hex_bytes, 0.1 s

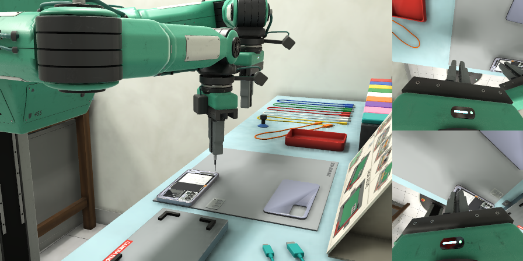R 42 271 866, 0 100 0, 33 0 -95, 8. L 120 206 1019, -1 100 0, -40 0 -92, 8. Base. Camera 337, 0 26 97, 100 0 0

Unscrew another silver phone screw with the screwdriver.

800800800800800800FFF800800800800800800EAA800800800
